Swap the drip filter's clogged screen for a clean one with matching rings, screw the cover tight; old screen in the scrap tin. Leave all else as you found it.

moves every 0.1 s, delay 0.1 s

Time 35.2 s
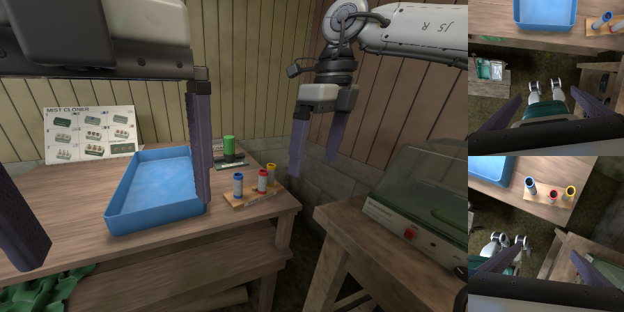C523 R548545332500600500584500554128e605498288 L477533279500600500584500554128e432479220 E468523

hold
E509502
E530507
E562514
E594521
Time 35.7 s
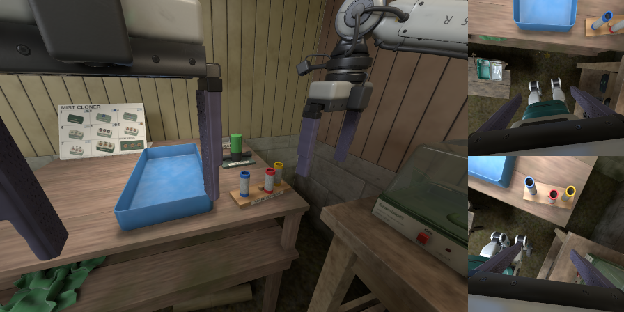C524 R555544329500600500588500547128e609498281 L481532280500600500588500548128e432479225 E472524

E622527
E639530
E645532
E639531
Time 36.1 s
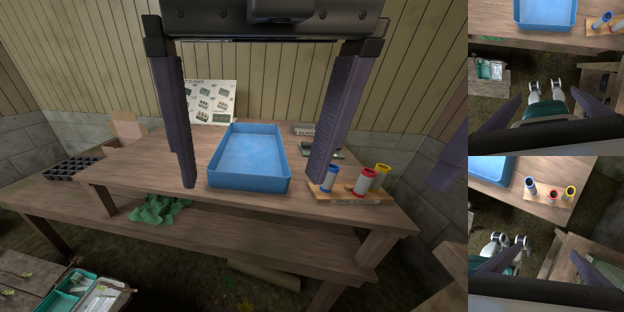C530 R600541288500600500600500497128e623495220 L512529284500600500600500497128e442476261 E502531

E622527
E594520
E559513
hold
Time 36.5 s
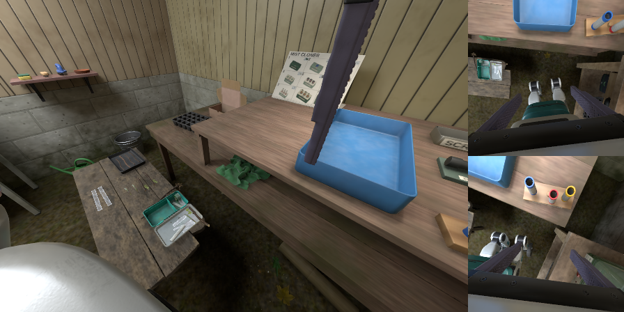C537 R618539233500600500585500448128e604492162 L539527272500600500586500448128e466473286 E531537

hold
hold
hold
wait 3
R500497500 L500497500
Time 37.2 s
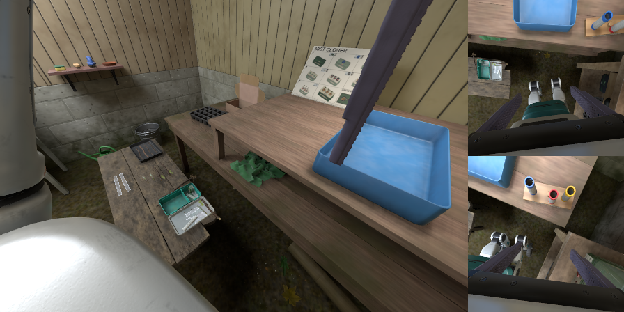C538 R618538225500600500582500443128e600492155 L542526270500600500582500443128e470473289 E535538

R500491500e500491500 L500491500e500491500
R500484500e501483500 L500484500e500482500
R500479500e500478500 L500479500e500478500
R500475500e499477501 L500474500e501479499
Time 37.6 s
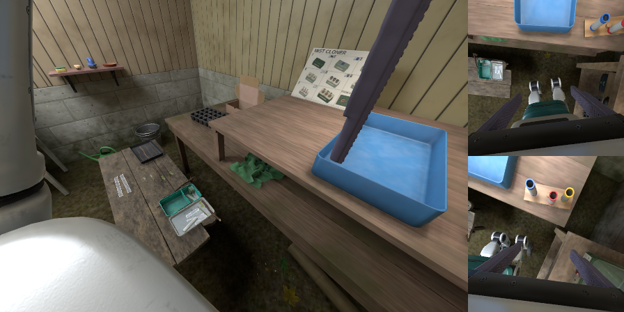C538 R618538225500600500582500443128e599492155 L542526270500600500582500443128e471473288 E535538

R500474500e499478501 L500474500e501479499
R499478500e500479500 L500479500e500480500
R500481500e500480500 L500482500e500480500
R500480500e500480500 L500480500e500480500
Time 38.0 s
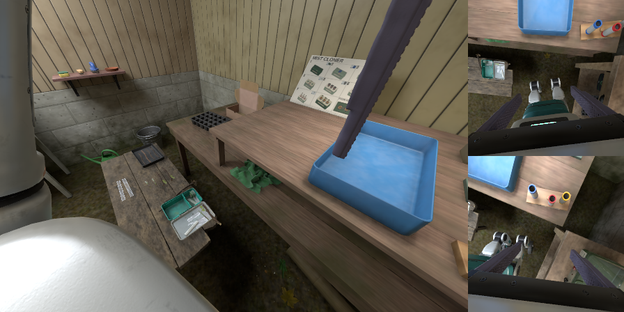C538 R618536225500600500582500443128e599490156 L542524270500600500582500443128e471472288 E535538

R500481500e500480500 L500480500e500480500
R500481500e500480500 L500481500e500480500
R500481500e500481500 L500481500e500480500
R500481500e500481500 L500481500e500480500
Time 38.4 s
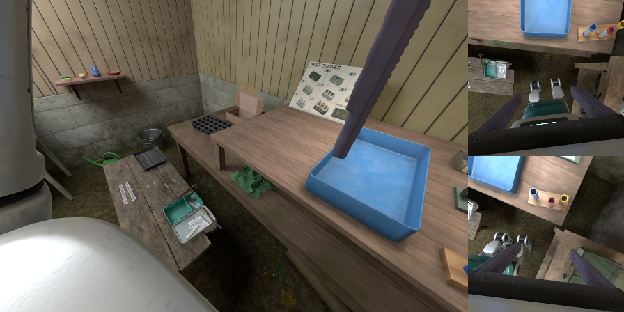C538 R618537225500600500582500443128e599491156 L542525270500600500582500443128e471473288 E535538

R500484500e501482499 L500484500e500481501
R500490500e502486499 L500490500e499484502
L500497500
hold
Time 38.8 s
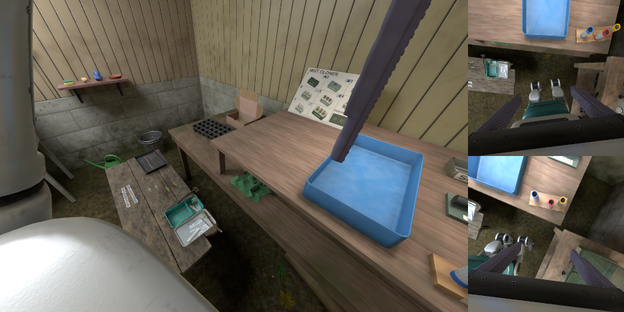C537 R618538225500600500582500443128e600492155 L542526270500600500582500443128e471473289 E535538

hold
hold
hold
B500500499
B503500493
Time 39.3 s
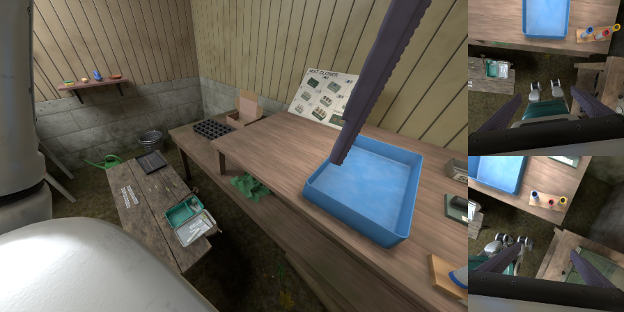C538 R618538225500600500582500443128e600492155 L542526270500600500582500443128e470473289 E535538

B506500484
B509500474
L501500500 B512500466
R500500499 B516499457
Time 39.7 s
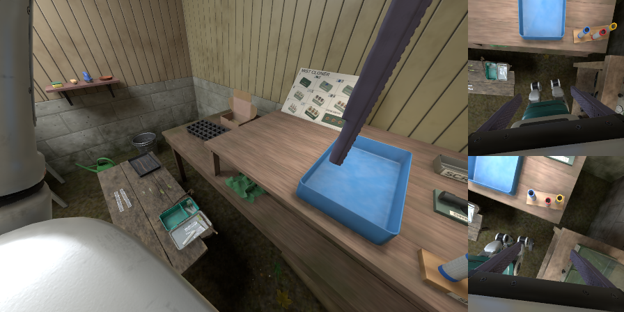C538 R618538225500600500582500443128e600492155 L542526270500600500582500443128e470473289 E535538

B519499449
B521499442
B523499437
R500500499 L500500499 B525498431
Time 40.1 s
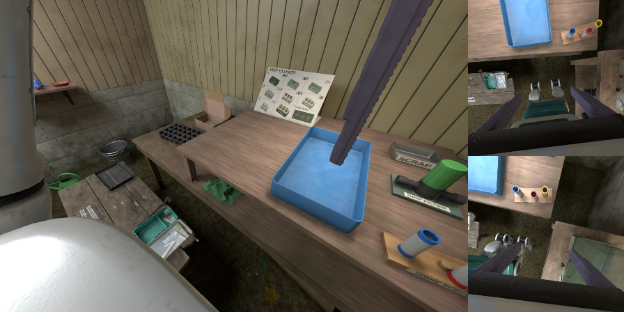C538 R618538225500600500582500443128e600492155 L542526270500600500582500443128e471473289 E535538

B527498427
B528498424
B528498421
B528498420
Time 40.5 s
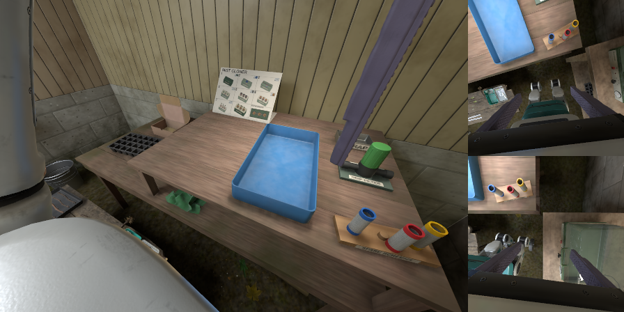C538 R618538225500600500582500443128e600492155 L542526269500600500582500443128e471473289 E535538

B529498421
B528498422
B527498424
B526498428
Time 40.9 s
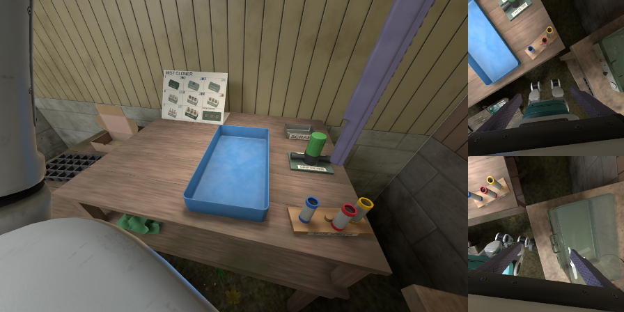C538 R618538225500600500582500443128e600492155 L542526269500600500582500443128e471473288 E535538

R500499499 B525498433
B523499438
B520499444
B517499451
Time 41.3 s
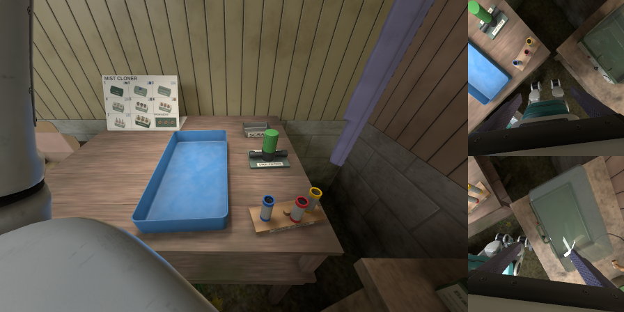C538 R618538225500600500582500443128e599492153 L542526269500600500582500443128e473473290 E535538

R500500500 B514499459
R500500501 B512500468
B509500477
B505500486
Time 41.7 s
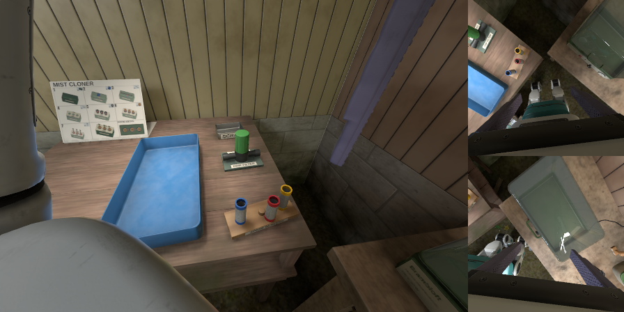C537 R618538225500600500582500443128e600492155 L542526269500600500582500443128e471473289 E535538

R499500500 L499499500
R499500500 L499499500
hold
hold
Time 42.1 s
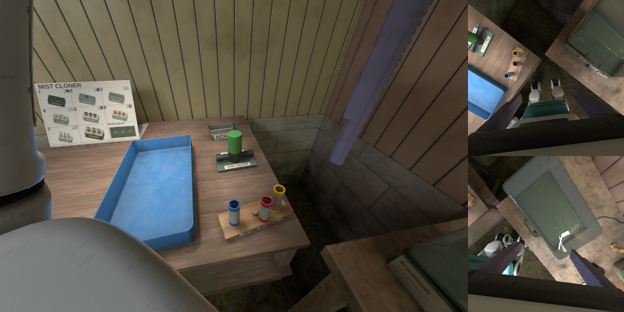C537 R618538225500600500582500443128e600492155 L542526270500600500582500443128e471473289 E535538

R501500500
hold
hold
L499501502500500500460
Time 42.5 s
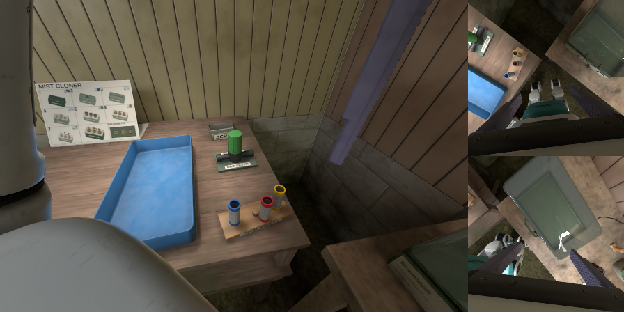C537 R618538225500600500582500443128e600492155 L542526270500600500582500443128e470473289 E535538

L496505511500500500460
L493509522500500500460
L489514535500499500471
L485518545e480509524
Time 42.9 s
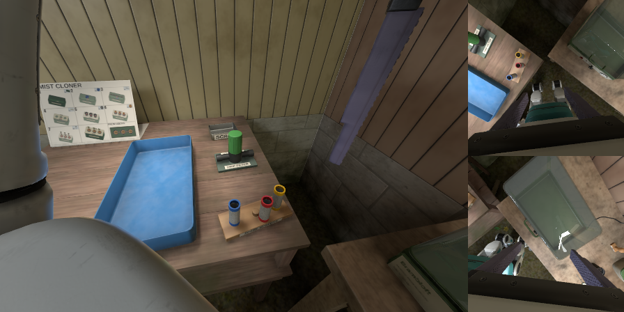C537 R618538225500600500582500443128e600492155 L540529276500600500582500443088e468474292 E535538

L484519548e478511524
L483519548e480513524
L484520548e481514523
L484520548e482515521
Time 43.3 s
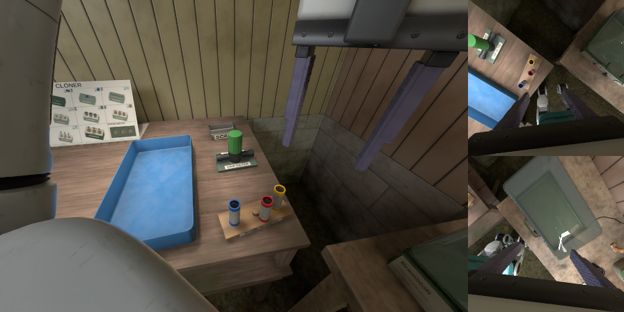C538 R618538225500600500582500443128e600492155 L532538298500600500583500444086e459479303 E535538

L484520548500499500500e483515519
L484519549
L484519549
L484519548501499501500
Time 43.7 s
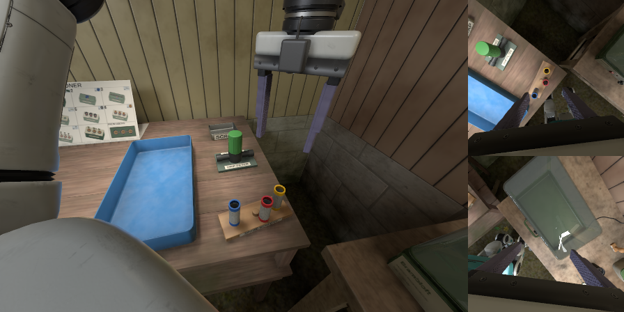C538 R618538225500600500582500443128e600492155 L525547319501600499583499444086e451486312 E535538

L484520548e490515512
L484520548e490514511
L484519548e492515511
L484519548501499500500e495516511
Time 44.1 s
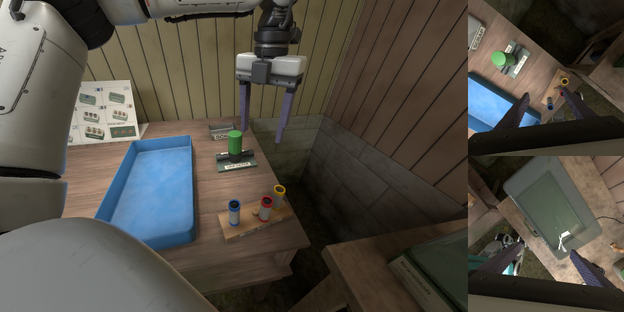C537 R618538225500600500582500443128e600492155 L518556340500600499583500445086e447494319 E535538

L484520548e497516510
L484520548e500516510
L484519548
L484519548501499500500e506523512
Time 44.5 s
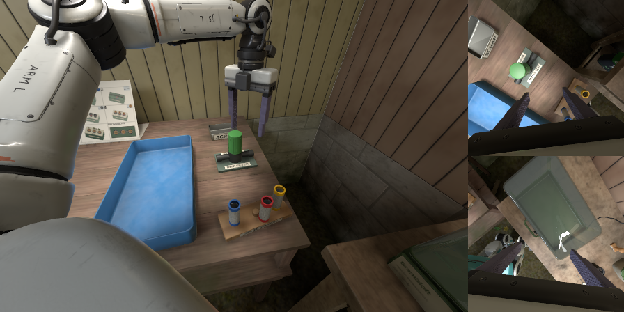C538 R618538225500600500582500443128e600492155 L511564362500600499584500445086e446501324 E535538

L485519547
L486518543
L489513533
L493508522
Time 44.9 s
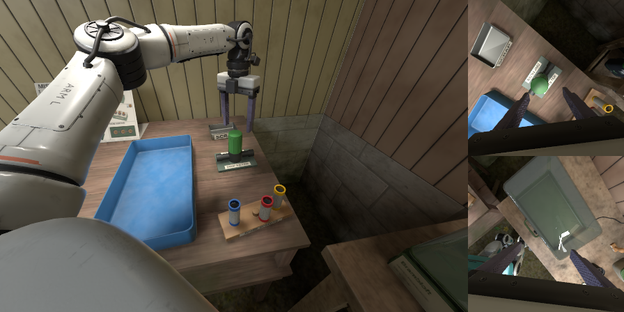C538 R618538225500600500582500443128e600492155 L504572381500600499584500446086e450510328 E535538

L498503511
L500501503
hold
hold
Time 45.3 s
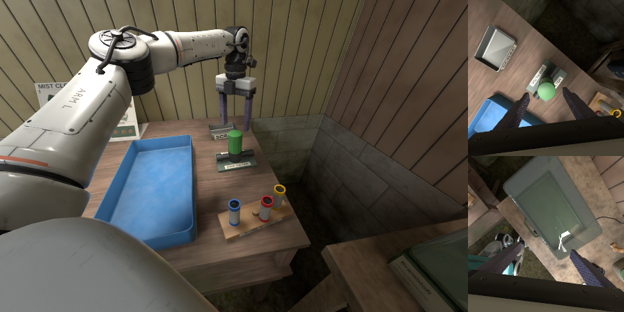C538 R618538225500600500582500443128e600492155 L502574385500600500584500446086e453513329 E535538

L500509500500498500500
L500520500500497500500
L500532500500497500500
L500538500500496500500
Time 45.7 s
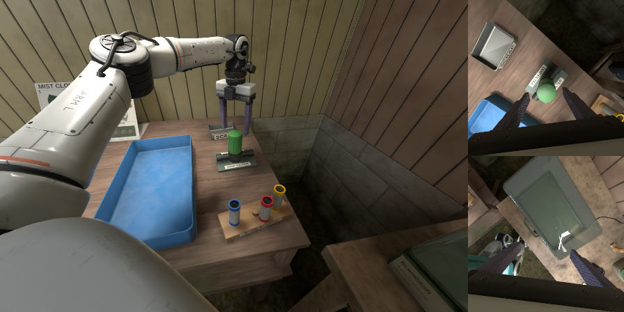C538 R618538225500600500582500443128e600492155 L502580386500600500586500449086e452515330 E535538

L501536499500496500500
L500529499500497499500
L500521499
L500514500500499500500
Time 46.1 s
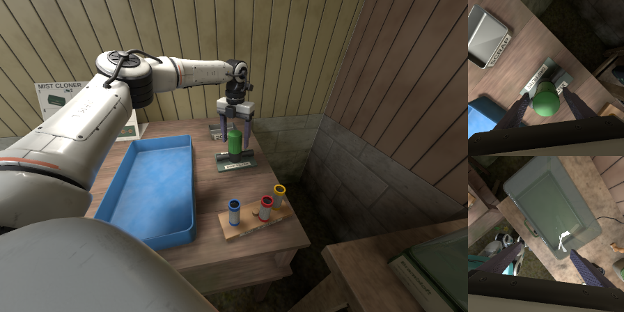C538 R618538225500600500582500443128e600492155 L502594385500600500588500453086e450520332 E535538

L501507500e500507502
hold
hold
hold
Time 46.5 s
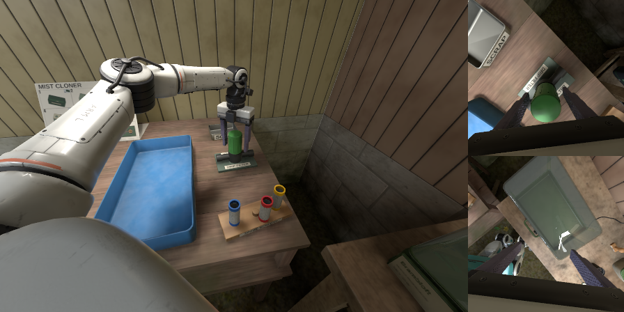C538 R618538225500600500582500443128e600492155 L503597385500600500588500453086e449523333 E535538

L500500500500500500460
L500500500500500500460
L500500500500500500460
hold
L500500500500500500460
L500500500500500500490
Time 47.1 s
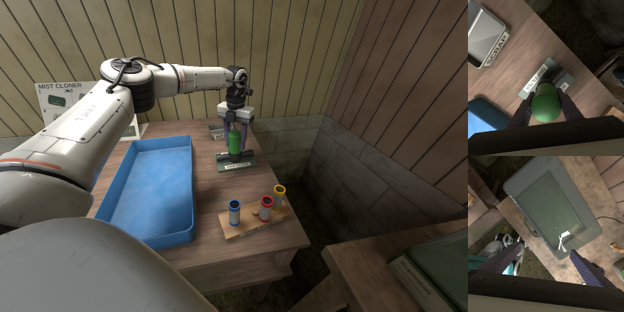C538 R618538225500600500582500443128e600492155 L503597385500600500588500453054e449523333 E535538

L500501500500499500490
L500503500500498500490
L500506500500495500500
L500507500500488500500
L500507500500481500500
L500506500500478500500
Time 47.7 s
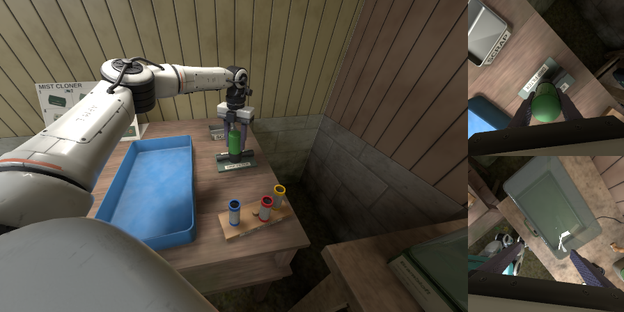C537 R618538225500600500582500443128e600492156 L503597385500600500591500458054e450524333 E535538

L500506500500478500500
L500503500500480500500
L500501500500483500500
L500500500500489500500
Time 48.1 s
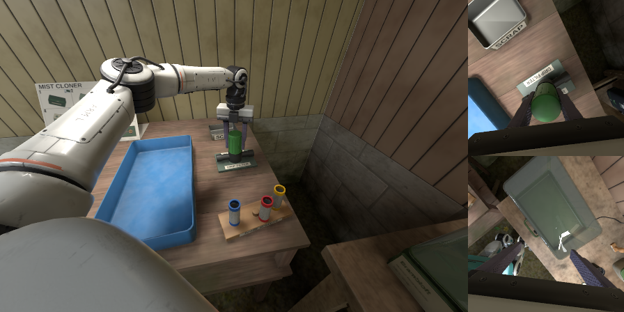C537 R618538225500600500582500443128e600492156 L503597385500600500599500484054e450523333 E535538

hold
hold
L500500500500477500500
L500500500500454500500
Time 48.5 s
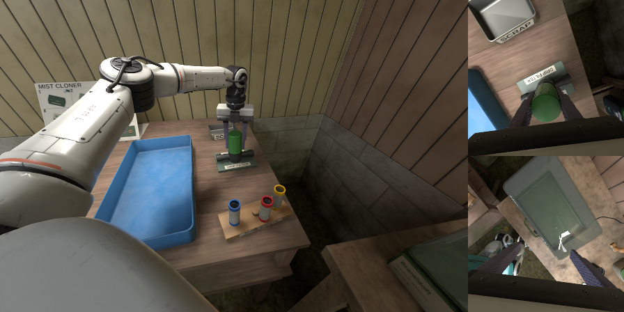C538 R618538225500600500582500443128e600492155 L502597385500600500600500493054e449523332 E535538

L500500500500447500500e502494498
L500500500500446500500
L501500500500446500500
L501500500500447500500e499501500
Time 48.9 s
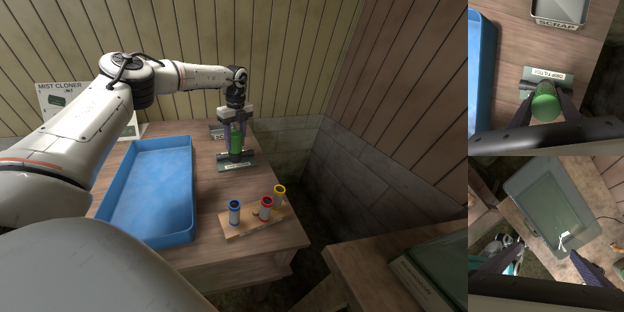C537 R618538225500600500582500443128e600492155 L502597385500600500577500563054e450521332 E535538

L501500501500447500500
L501500501500446500500
L501500501500446500500
L501500501500446500500e499502500
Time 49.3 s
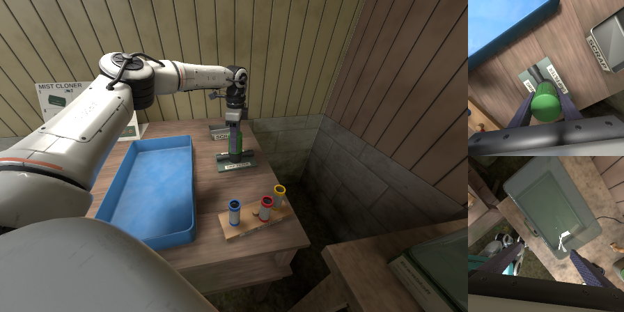C537 R618538225500600500582500443128e600492156 L502597385500600500507500600054e450521332 E535538

L501500501500446500500
L501500501500446500500
L501500501500447500500
L501500501500447500500e501502501
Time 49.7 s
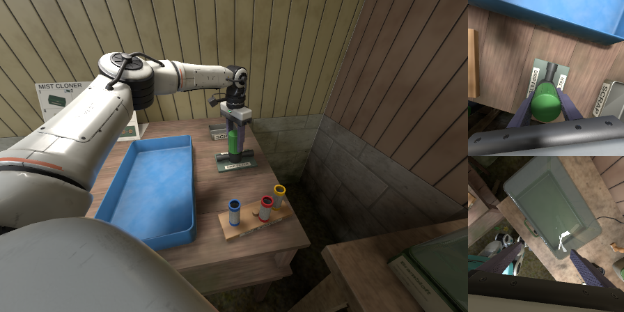C537 R618538225500600500582500443128e600492155 L502597385500600500432500573054e450521332 E535538

L500500501500446500500
L500500501500446500500
L500500501500446500500
L500500501500446500500e501502501
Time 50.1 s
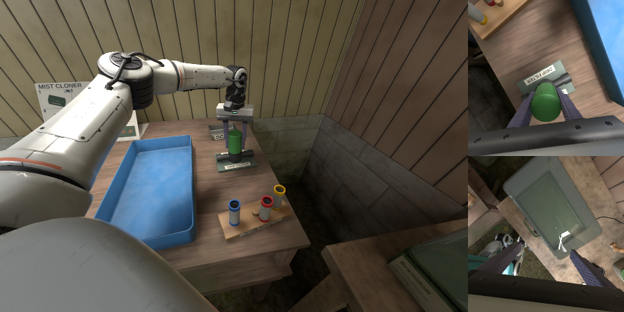C537 R618538225500600500582500443128e600492155 L502597385500600500400500501054e450521332 E535538

L500500501500446500500
L500500501500446500500
L500500501500446500500
L500500501500447500500e500502501
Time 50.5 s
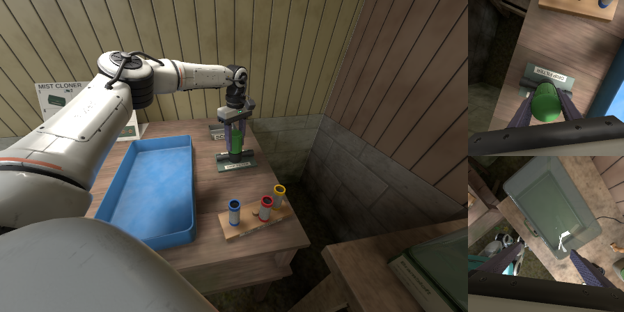C537 R618538225500600500582500443128e600492155 L503597385500600500424500435054e450521332 E535538

L500500501500447500500
L500500501500446500500
L500500501500446500500
L500500501500450500500
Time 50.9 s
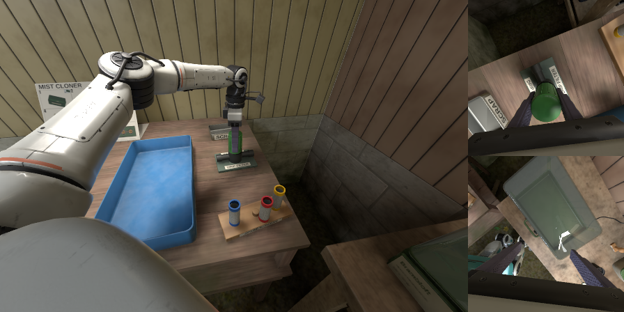C537 R618538225500600500582500443128e600492155 L503597385500600500506500400054e450521332 E535538

L500500501500469500500
L500500500500489500500
hold
hold
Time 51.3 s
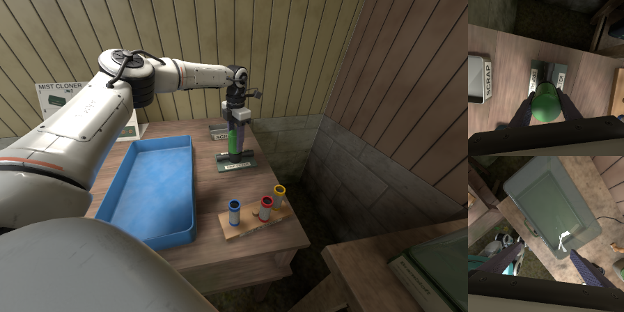C537 R618538225500600500582500443128e600492155 L503597385500600500551500414054e451520332 E535538

L500500500500500500511
hold
hold
hold
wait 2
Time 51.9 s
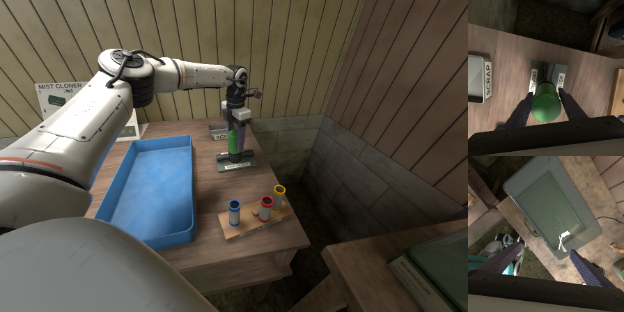C538 R618538225500600500582500443128e600492155 L503597385500600500552500415065e451520332 E535538

L500500500500504500500
L500500500500524500500
L499500500500544500500
L500500500500553500500
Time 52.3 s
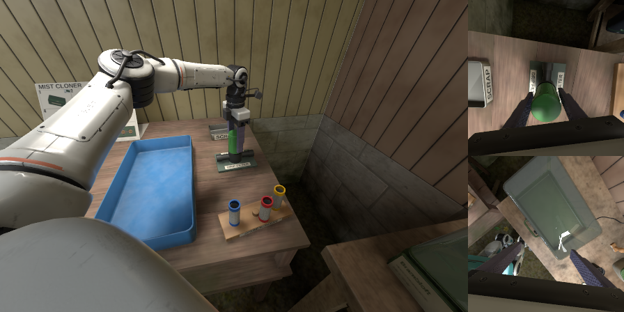C538 R618538225500600500582500443128e600492155 L503597385500600500538500407065e450520332 E535538

L500501500500555500500
L500500501500555500500
L500500500500555500500
L500500500500554500500e500501500
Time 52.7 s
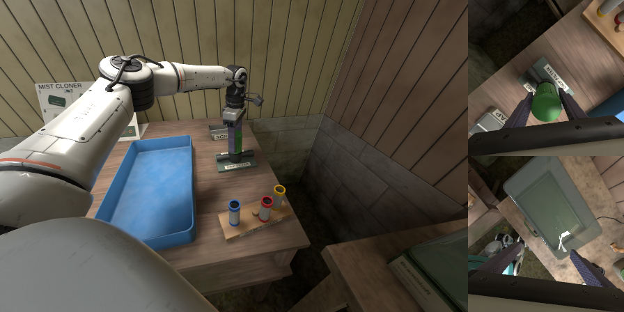C538 R618538225500600500582500443128e600492155 L503597385500600500458500409065e450523332 E535538

L500500500500554500500
L500499500500555500500
L500500500500555500500
L500500501500555500500
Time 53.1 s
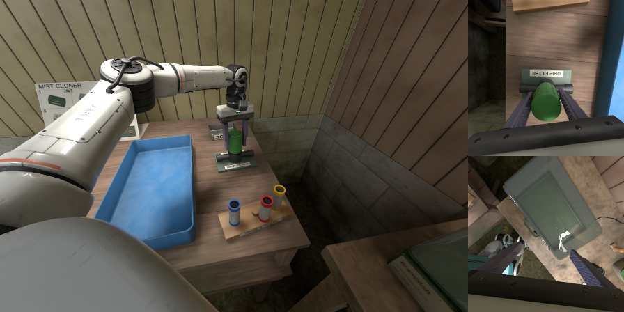C537 R618538225500600500582500443128e600492155 L503597385500600500405500470065e449524333 E535538

L500501500500555500500
L500501500500555500500
L500500500500555500500
L500500500500555500500e500500500
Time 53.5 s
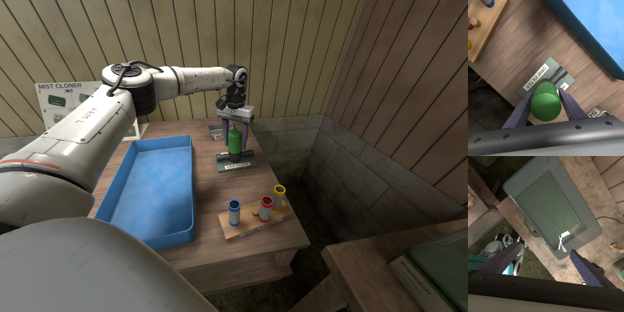C538 R618538225500600500582500443128e600492155 L503597385500600500409500542065e449526333 E535538

L500500500500555500500
L500499500500554500500
L500500500500554500500
L500501500500555500500
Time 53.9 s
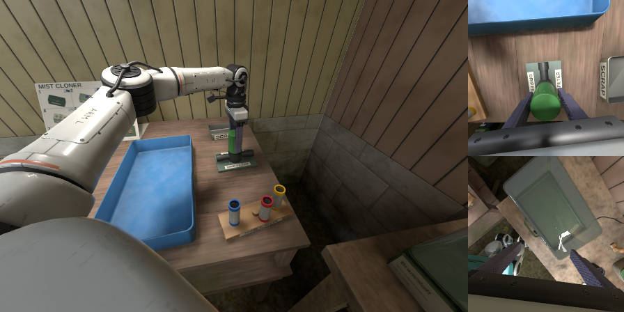C538 R618538225500600500582500443128e600492155 L502596385500600500480500598065e449526333 E535538

L500500500500555500500
L500500500500555500500
L500500500500551500500
L500500500499531500500e501498499
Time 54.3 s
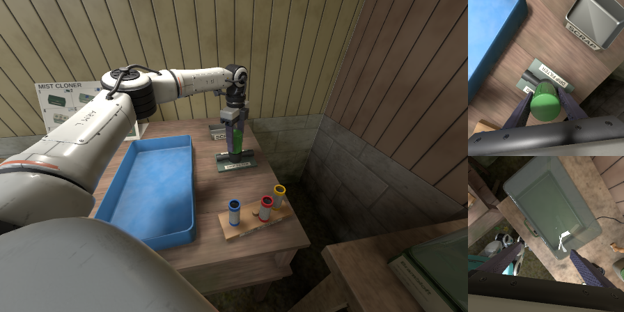C538 R618538225500600500582500443128e600492155 L503597385500600501560499580065e448528333 E535538

L500500500500511500500
L500500500500502500500
hold
L500500500
